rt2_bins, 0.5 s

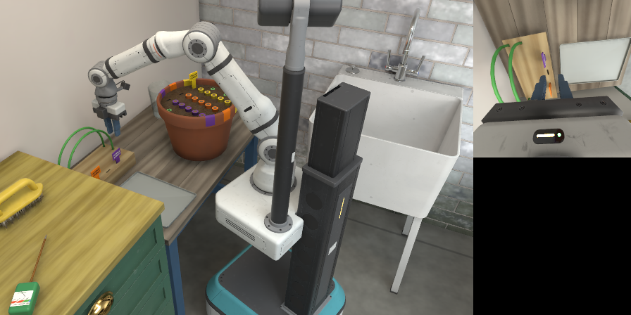R 569 286 215, 0 0 -100, -97 -23 0, 24. Base. Camera -576 920 1046, 52 -60 -61, -75 -67 1

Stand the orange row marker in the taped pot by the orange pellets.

0 123 201 88 128 128 139 200 128 128 128
